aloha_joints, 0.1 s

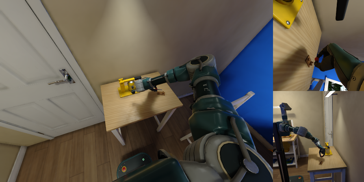R joints 86 45 -124 97 37 -93 79, 516 -356 67, -30 -64 -71, 91 -42 1, 3, tips 15 35 124, 16 62 125, 7 44 66, -10 41 58, -21 40 53. Torso joints 786. Camera 125 -32 651, 58 -22 -78, -36 -93 0
[1.498, 0.790, -2.160, 1.695, 0.652, -1.616, 1.379, 0.04, 0.015, 0.035, 0.124, 0.016, 0.062, 0.125, 0.007, 0.044, 0.066, -0.010, 0.041, 0.058, -0.021, 0.040, 0.053, 0.786]

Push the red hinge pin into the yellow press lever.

[1.533, 0.810, -2.182, 1.813, 0.565, -1.594, 1.332, 0.00, 0.016, 0.047, 0.120, 0.018, 0.049, 0.121, 0.007, 0.044, 0.063, -0.010, 0.041, 0.057, -0.021, 0.041, 0.051, 0.786]
